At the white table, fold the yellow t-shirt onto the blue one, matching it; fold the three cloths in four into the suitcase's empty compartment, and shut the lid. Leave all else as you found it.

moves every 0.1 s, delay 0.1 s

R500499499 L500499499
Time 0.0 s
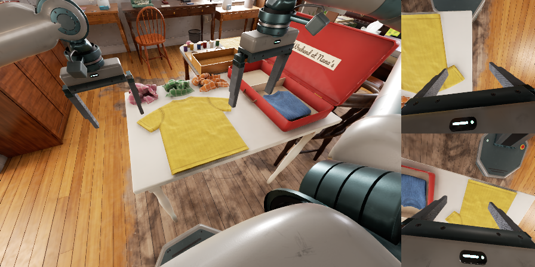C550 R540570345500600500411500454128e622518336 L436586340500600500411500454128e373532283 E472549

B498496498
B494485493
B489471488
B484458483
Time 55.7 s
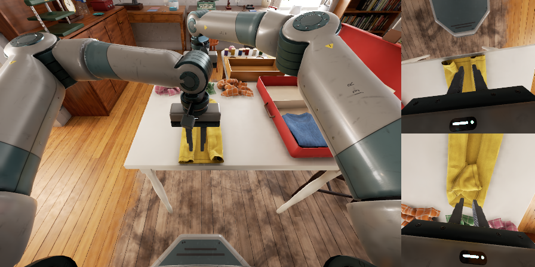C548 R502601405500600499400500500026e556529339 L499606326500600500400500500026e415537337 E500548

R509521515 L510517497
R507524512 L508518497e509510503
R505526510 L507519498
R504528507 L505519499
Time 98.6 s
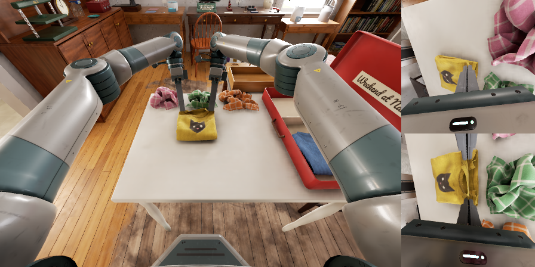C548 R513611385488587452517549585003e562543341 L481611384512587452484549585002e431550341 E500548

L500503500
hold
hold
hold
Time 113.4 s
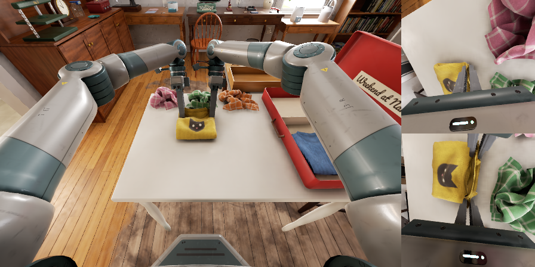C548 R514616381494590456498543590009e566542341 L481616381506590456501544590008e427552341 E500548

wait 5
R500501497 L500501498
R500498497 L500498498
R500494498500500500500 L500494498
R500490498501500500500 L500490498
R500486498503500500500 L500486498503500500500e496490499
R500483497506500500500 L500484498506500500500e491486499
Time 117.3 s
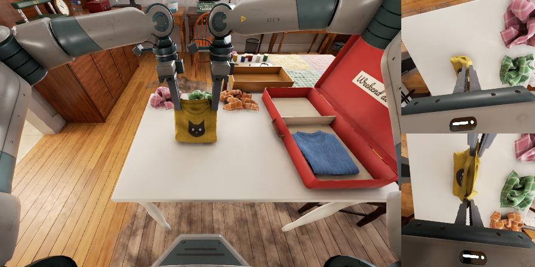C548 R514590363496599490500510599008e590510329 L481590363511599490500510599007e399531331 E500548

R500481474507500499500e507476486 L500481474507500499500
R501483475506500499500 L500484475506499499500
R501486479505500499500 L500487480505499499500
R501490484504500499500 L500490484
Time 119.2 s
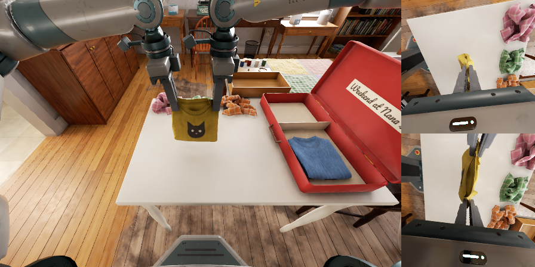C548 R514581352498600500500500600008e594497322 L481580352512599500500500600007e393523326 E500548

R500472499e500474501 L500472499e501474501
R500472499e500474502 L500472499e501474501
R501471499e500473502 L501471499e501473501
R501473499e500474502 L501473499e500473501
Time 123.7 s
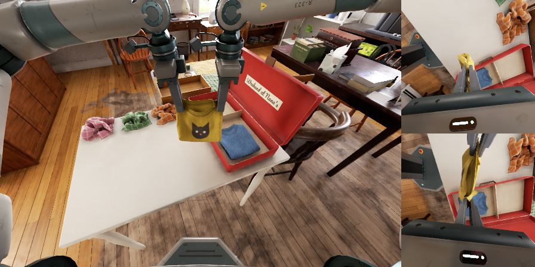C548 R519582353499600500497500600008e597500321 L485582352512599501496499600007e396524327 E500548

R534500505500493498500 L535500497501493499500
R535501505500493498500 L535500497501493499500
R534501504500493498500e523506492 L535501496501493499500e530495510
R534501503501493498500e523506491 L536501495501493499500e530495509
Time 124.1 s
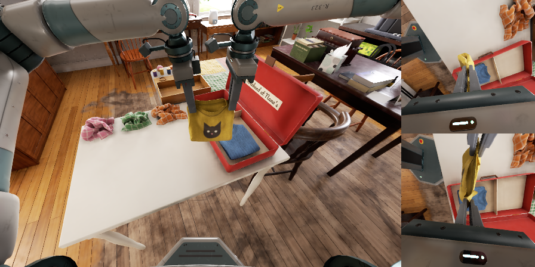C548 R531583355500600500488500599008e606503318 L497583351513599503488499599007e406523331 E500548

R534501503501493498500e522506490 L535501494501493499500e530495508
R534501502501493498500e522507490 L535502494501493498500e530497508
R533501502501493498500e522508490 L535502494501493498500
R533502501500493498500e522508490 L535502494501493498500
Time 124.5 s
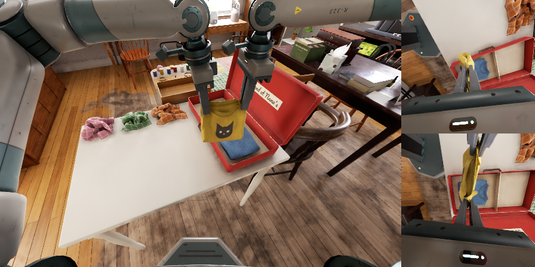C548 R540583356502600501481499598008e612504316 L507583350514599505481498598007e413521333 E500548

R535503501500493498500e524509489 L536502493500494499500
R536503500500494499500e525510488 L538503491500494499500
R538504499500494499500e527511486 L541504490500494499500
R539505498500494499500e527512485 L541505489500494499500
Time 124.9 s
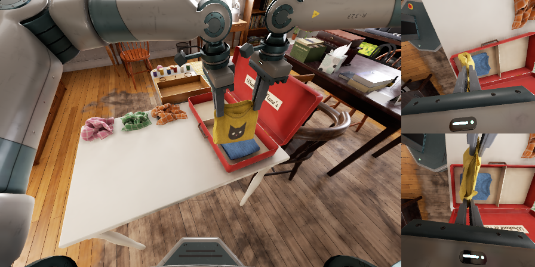C548 R551585357503600501474499597008e620506312 L519584348514599506474498597007e423520335 E500548

R537506497501494499500 L539506489500495499500
R534507496501494499500 L536508489500495498500
R527509494500494498500 L529509488500494498500
R521511493500495498500 L523511488500494498500
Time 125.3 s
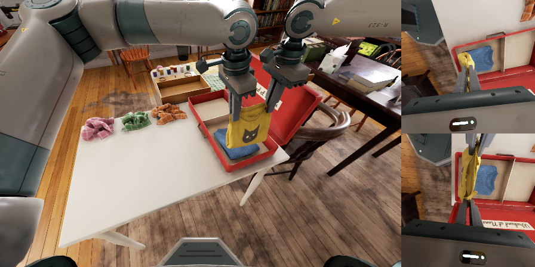C548 R563587356504600502468499595008e628510306 L531587345515599506469499595007e435520337 E500548

R514516492500496498500 L515516489500496498500
R508522491501497497500 L509522490500498497500
R504528492501498497500 L504528491500499496500
R501530495500499496500e496510509 L501530495500499496500
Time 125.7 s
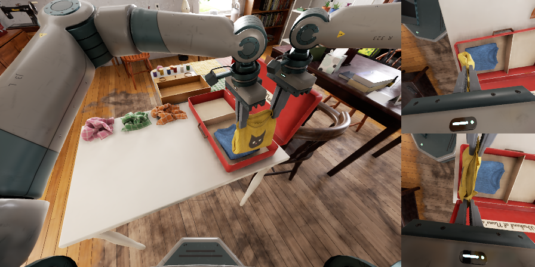C548 R568594354506600503464500593008e633514304 L536594342517598507465500594007e440524338 E500548

R497527503497500495500e486507517 L497527503497500495500
R494522512494500494500e474505526 L493522512494501494500
R490518521492500494500e465506533 L490518521492501493500
R488516527491500493500 L487516526491501493500
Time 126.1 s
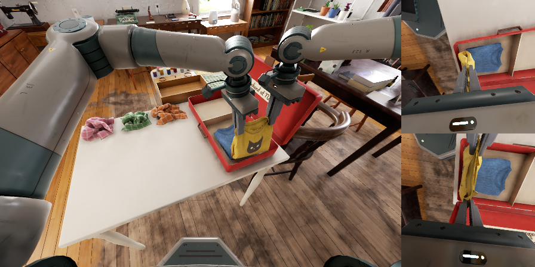C548 R567601356511599499464505593008e629516309 L536601343522597503465505594007e437530340 E500548

R488516527492500493500 L488516527492500493500
R489517526493500493500 L488518526493500493500
R490518524494500493500 L490519524493500493500e484528501
R490519523495500493500 L490519523494501493500
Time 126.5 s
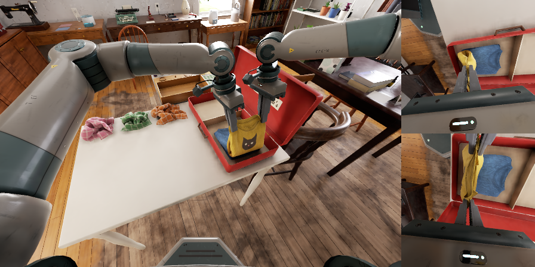C548 R564607364518598489466517592008e618518319 L533607352529595494466516593007e430540340 E500548

R490518521495499493500 L490518521495501493500
R491517518496499494500 L491517518495500494500
R493514514497500495500 L492514515496500495500
R495511510497500496500 L495511510
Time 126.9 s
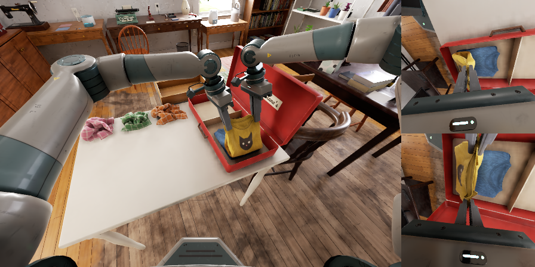C548 R561613371525595484467524591008e606522327 L530613359536593488469524592007e425548340 E500548

R497506506 L497506506499500498500
hold
hold
hold
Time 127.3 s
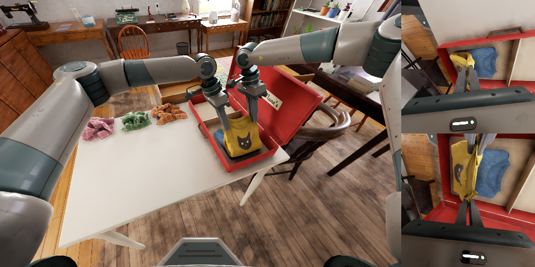C548 R560615373527594482468527591008e601525330 L529615361538592486469526591007e424552340 E500548

hold
hold
hold
R499499499 L498499499499500500500
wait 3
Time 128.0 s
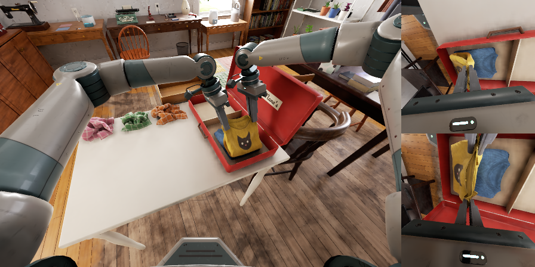C548 R560615373527594482468527591008e601525330 L529615361538591486469527591007e424552340 E500548

R498500501499500499500 L498500501
R497502503 L497502503499500499500
R496506506498500498500 L496506506498500498500
R495509509497500498500 L494509509497500497500
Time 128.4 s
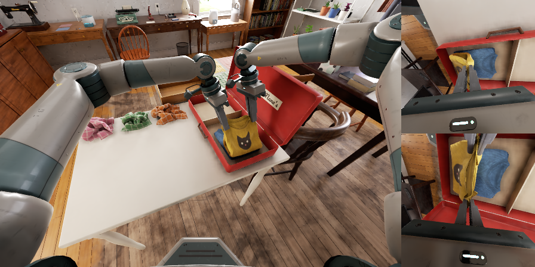C548 R560616374528594481468528591008e600525330 L528616362538591485470528591007e424553340 E500548

R493513512496500497500 L493513512497500497500
R493515513496500497500 L492515513496500496500
R493517513496500496500 L493517513496500496500
R494518512496500496500 L493518512496500496500
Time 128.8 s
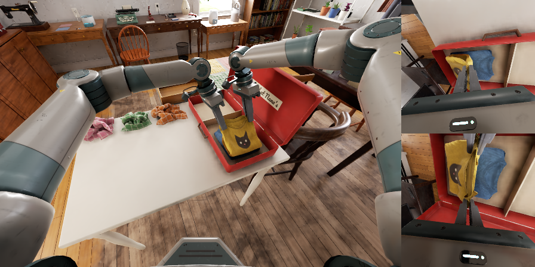C548 R558620378530593477469532589008e594529334 L527620366541589482471532590007e423557339 E500548

R494519511496500496500 L494519511496501496500
R494519510496499496500 L495520510496501496500
R495520509496500495500 L496520509495501496500
R496521508496500495500 L496521508495500496500
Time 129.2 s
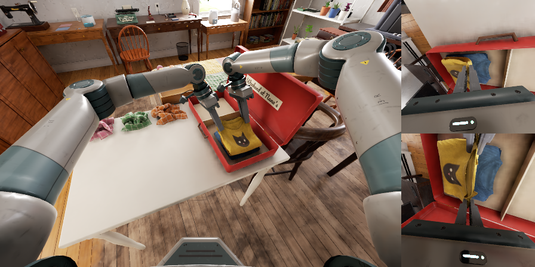C548 R556627382534590472471538588008e583538338 L525627370545586477473538588007e423565339 E500548

R497520507496500495500 L497520507496500496500
R498519505496500496500 L497519506497500496500e505517498
R498515503 L498515504498500497500
R499511502498499498500 L498511502498500498500
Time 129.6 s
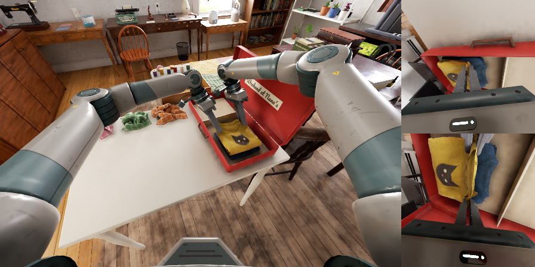C548 R555633384538587468473543586008e577543339 L524633372548583473475542587007e424570338 E500548

R500506500 L499506500
R500503499 L499503500
R500501499500500499500
hold
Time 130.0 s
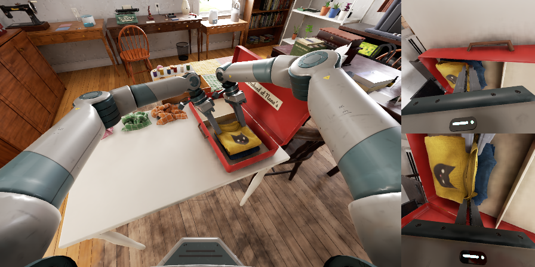C548 R555635385539586468473544585008e574546340 L524635373549582472476544586007e424572338 E500548

hold
hold
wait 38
R501499498500500500505
R501498499500500500510 L500498499500500500506
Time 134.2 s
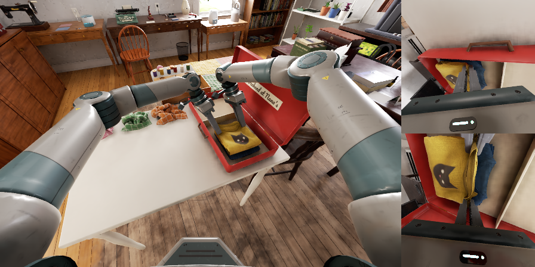C548 R555635385539586468473544585009e573547340 L524635373549582472476544586007e424572338 E500548

R500498499500500500505
R499498500501500501508 L499497500501500500512
R498498501 L499497501
R498498503502500501500 L498498503502500501500
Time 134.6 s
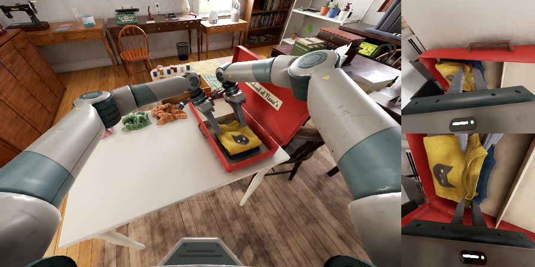C548 R555635385539586468473544586026e574546340 L524635373549583472475544587026e424572338 E500548

R497498507505499503500 L497499507505499503500
R495499511509499504500 L495500511509498505500
R494500516511499506500 L493500516511498506500
R492501519512499506500e506493498 L491500519512498506500
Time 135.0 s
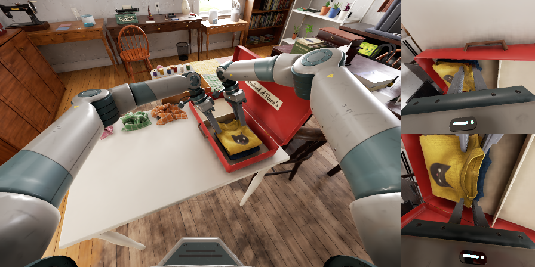C548 R554635388537589473471538588026e575545340 L523635375547586478473538589026e424570338 E500548

R492501522512499506500 L490501522512498506500
R491500522512498505500 L490500523511498505500
R492497516510498504500 L493497517510498504500
R495492509508499504500 L495492510508498503500
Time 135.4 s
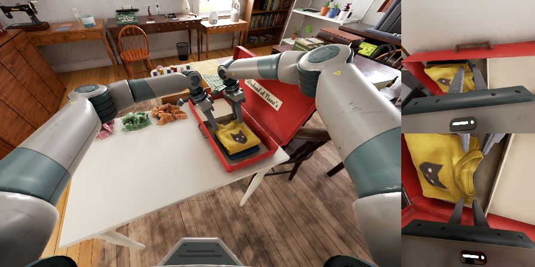C548 R551636395531594487468524592026e578542339 L519636383541591491469524592026e423566339 E500548

R497484504506499503500 L497484503506499502500
R498477500505500502503 L498477500504499502503e498482502
R498474498504500502500 L499474498504499502500
R498475496504500502500 L499476497504499503500
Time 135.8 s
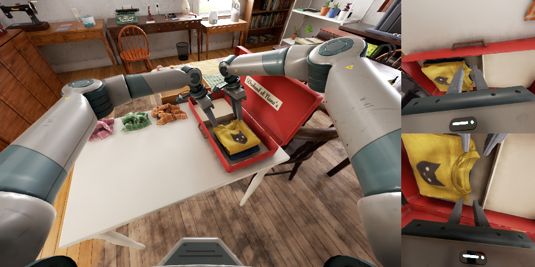C548 R550631397529595492467518593029e581539338 L519631384540592496467518593029e422563339 E500548

R499478494505499503500 L499477494505499503500
R500479492505499503505 L499480492505499503505
R500481488505499504500 L500481488505499503500
R501481485505500504500 L501481485505499503503
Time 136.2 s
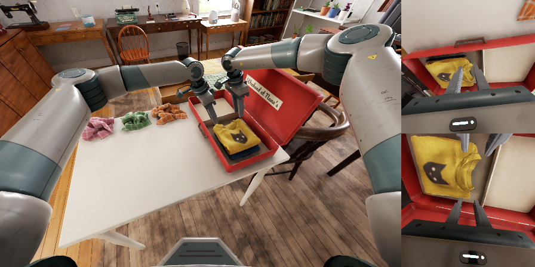C548 R550623395525597498465511593034e588531336 L519623382536593502466511593034e420555339 E500548

R502482482505500504500 L502482483506499504500
R503483480505499504505 L502483480506499504500
R503485479505499503500e523484488 L502485480505499503500
R502487480505499503500e520486489 L502488480504499503503
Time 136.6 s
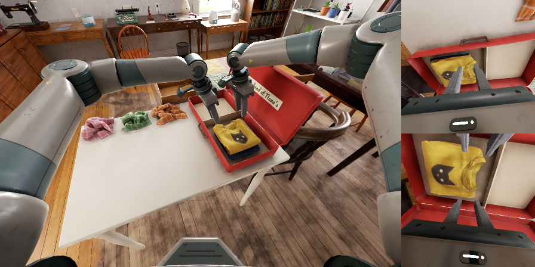C548 R551619390522598503464505593039e594527333 L519619378533594508464505593037e419550339 E500548

R502491483e515489491 L502490483503500502500
R501493486502500502500 L501493486503500502500
hold
hold
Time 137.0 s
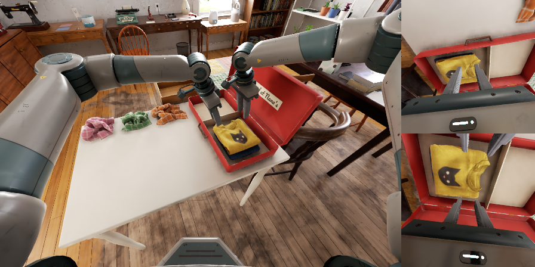C548 R551616385519598507464500593039e601522329 L520616373530595512464500593040e418546339 E500548

hold
hold
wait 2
B500501501
B500503509
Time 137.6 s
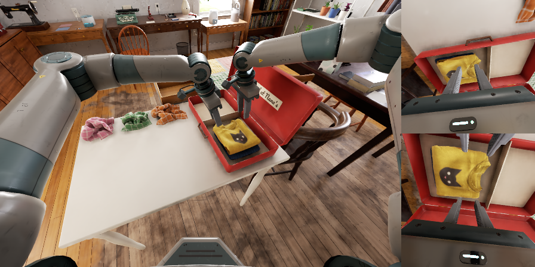C548 R551616384519598507464500593039e602522329 L520616372530595512464500593040e418546339 E500548

B499508524
B498514541
B497518554
R496497498501500499500 B497521563
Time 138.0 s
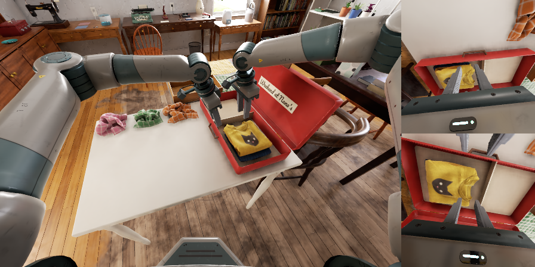C548 R551616384519598507464500593039e600522329 L519616372530595512464500593040e417546338 E500548

R499498498 B497522566
B497522565
B496519559
B497516549
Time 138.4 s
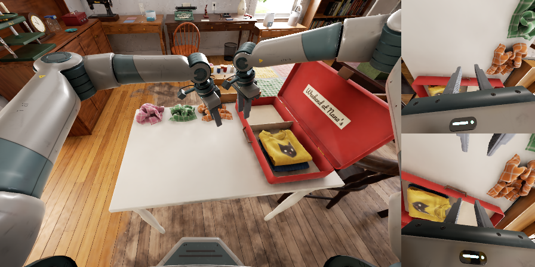C548 R552616384519598508464500593039e602522328 L520616372530595512464500593040e419546338 E500548

B498511534
B500505517
hold
hold
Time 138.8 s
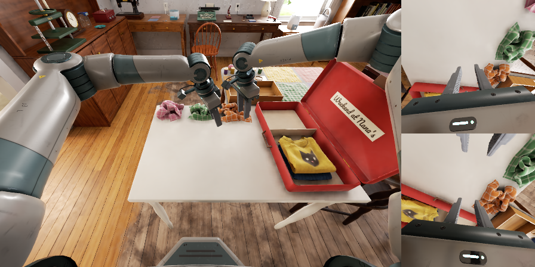C548 R552616384520598508464500593039e602522329 L520616372531594512464500593040e419546339 E500548

hold
hold
hold
hold
